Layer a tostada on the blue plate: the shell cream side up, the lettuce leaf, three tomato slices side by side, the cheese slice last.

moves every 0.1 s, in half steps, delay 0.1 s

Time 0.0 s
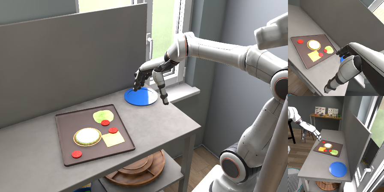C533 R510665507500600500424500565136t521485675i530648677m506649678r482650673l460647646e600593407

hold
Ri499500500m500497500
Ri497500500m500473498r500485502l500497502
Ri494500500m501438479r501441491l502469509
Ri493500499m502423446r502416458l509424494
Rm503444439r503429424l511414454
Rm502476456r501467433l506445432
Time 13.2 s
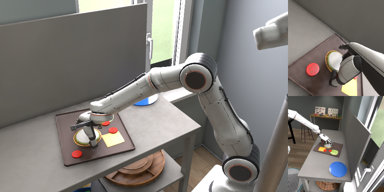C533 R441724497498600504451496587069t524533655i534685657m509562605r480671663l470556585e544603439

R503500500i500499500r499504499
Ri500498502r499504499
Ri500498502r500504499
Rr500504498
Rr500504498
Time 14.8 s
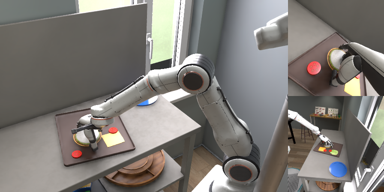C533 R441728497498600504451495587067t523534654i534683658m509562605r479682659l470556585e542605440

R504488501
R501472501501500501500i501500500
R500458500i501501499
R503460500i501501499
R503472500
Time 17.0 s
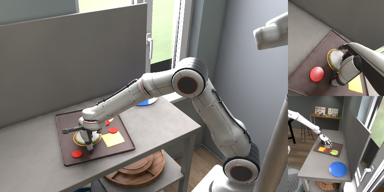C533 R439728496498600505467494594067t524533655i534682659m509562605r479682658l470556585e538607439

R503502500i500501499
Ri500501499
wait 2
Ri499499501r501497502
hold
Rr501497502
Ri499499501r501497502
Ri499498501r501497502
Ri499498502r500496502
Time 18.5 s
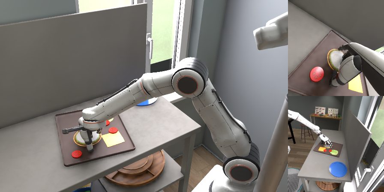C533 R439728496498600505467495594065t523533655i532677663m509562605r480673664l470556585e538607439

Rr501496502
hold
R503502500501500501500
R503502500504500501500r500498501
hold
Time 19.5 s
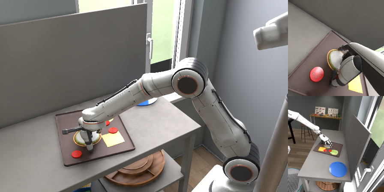C533 R439728496498600506467494594065t523533655i532676663m509562605r481669666l470556585e538607439

R503490500491500498500r500498501
R503488503489500498500
R503486503487500496500
R501486501487502496500
R501486501487502496500
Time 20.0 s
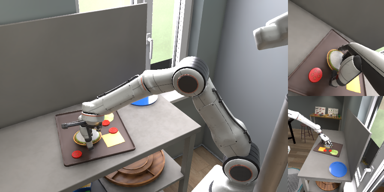C533 R439726496501600498467502594065t524533655i532676663m509562605r481669666l470556585e538607440

R503488503490500496500
R503490503
R501496501497500500500
Rr500498501
hold
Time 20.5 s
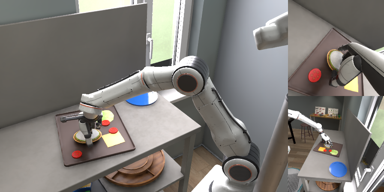C533 R439724496503600491468510594065t524533655i532676663m509562605r481668666l470556585e538607442

R504498498
R514498491500494500500
R524498482500488500500
R537498471499486501500
R546498464499486501500
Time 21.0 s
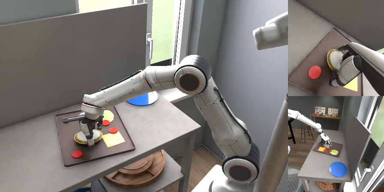C533 R441724494504600491464510593065t524532655i532676663m509562605r481667666l470556585e541605441

R553498459499486499500
R554498457499486499500
R549498461499488499500
R546498464499488499500
R537498474499486499500
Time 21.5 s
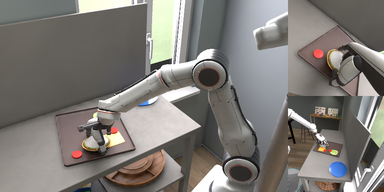C533 R454724483505600492452509587065t524532655i532676663m509562605r481667666l470556585e553598435

R529498483499486499500
R515498492r500498501
hold
Rr500497501
R503500500
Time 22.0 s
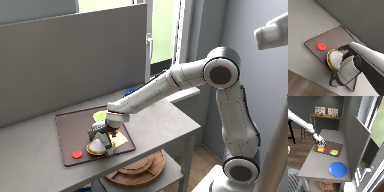C533 R460723479506600492444510582065t524533655i532676663m509562605r481667667l470556585e559596434

Rr501497501
R510500495499498501500
R516500488499494501500
R523498483500492500500
R526498480499494499500
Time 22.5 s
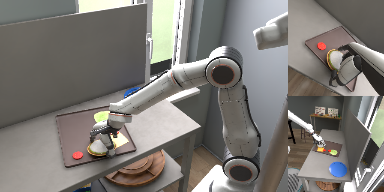C533 R462724477506600492442509581065t524532655i532676663m509562605r481666667l470556585e560595433

R523500483499494499500
R516500488500494500500
R511504494501496501500
R505504497502500504500
R504506498502500504500
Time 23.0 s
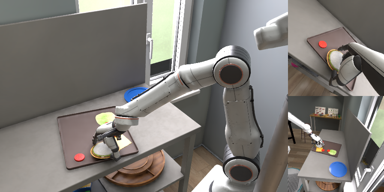C533 R466724474505600494438508578065t524533655i532676663m509562605r482666667l470556585e565593431

R503506500503500503500
R503506500
R503504500500500500500
R503502500
hold
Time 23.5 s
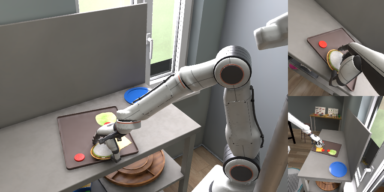C533 R466725474503600497438504578065t524532655i532676663m509562605r482665667l470556585e565593431

Ri502501499r499503499
Rr498503499
hold
Ri500502499r499503499
Ri500503498r500503499
Ri500501499
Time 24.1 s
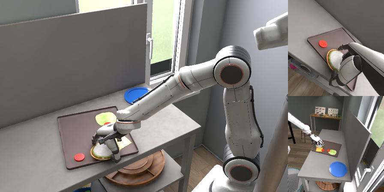C533 R466725474503600497438504578066t524533655i534678662m509562605r480669666l470556585e565593431

Ri500501499r500503498
Ri500501499r500503498
Ri500501499
Ri500501499r500503498
Ri500501499
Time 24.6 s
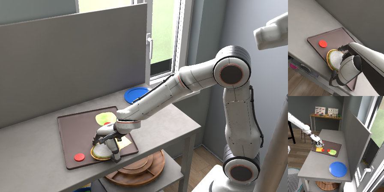C533 R466725474503600496438505578064t523532655i534674664m509562605r480674663l470556585e565593431

Ri500501499r500503498
Rr500503498
Rt500501500i500501499
Rr500503498
Ri500501499r500503498
R501502499
hold
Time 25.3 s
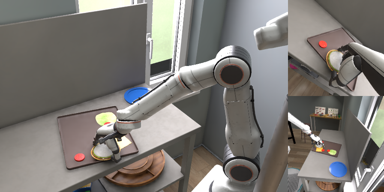C533 R466725474503600497438504578065t523531656i533671666m509562605r480680659l470556585e565593431

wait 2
R504502498i501505497r500504498
R505500497
R505500494
R504498496i501504497
R505498497i501504497
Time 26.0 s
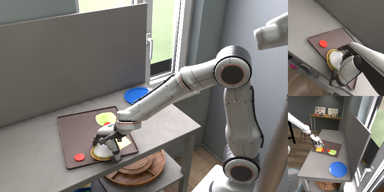C533 R467725473503600497438504578065t523532655i534675664m509562605r480685657l470556585e566593431

R505498497i501504497
R504496496500496500500i500504497
R504494496500490500500
R504490498499484501500i500504497
R504486498500478503500
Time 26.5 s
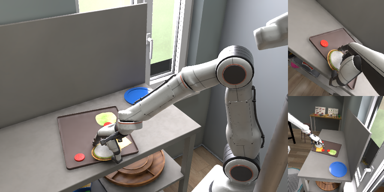C533 R467725472503600497435504576065t523533655i534675664m509562605r480685657l470556585e567593430

R504480498500472503500r499500500
R504476498500470500500r499501500
R503476500500472500500
R503476500499474501500
R503478500499476501500
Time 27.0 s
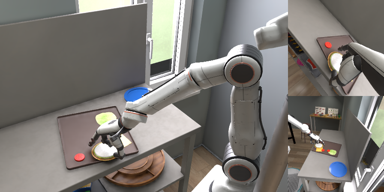C533 R468720472503600498418504557065t523533655i534675664m509562605r479686656l470556585e573592430

R500478503500478503500
R500482506499478501500
R500482506500478500500
R499482507500476500500
R496484507499474501500
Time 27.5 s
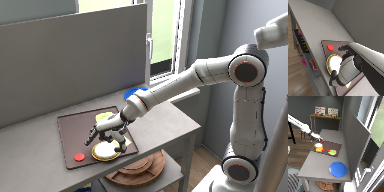C533 R468714473503600499408503538064t523533655i534675664m509562605r479686656l470556585e576591429

R495484512499474501500
R492482517499470501500
R490482523500464503500
R487484526500464503500
R487486523499464501500
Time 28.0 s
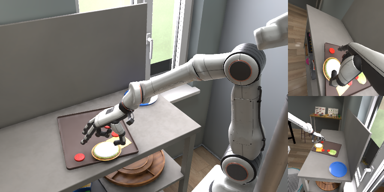C533 R465710476502600499401502511064t523533655i534675664m509562605r479686656l470556585e573592433

R488488522499466501500
R493490520500468503500
R494490516500470503500
R495492512499472501500
R498494509500474500500
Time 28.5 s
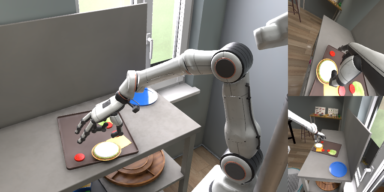C533 R462707482500600500402500479064t523533655i534675664m509562605r479686656l470556585e566594440

R499496507500478500500
R500498503500488500500
hold
R503498500
hold
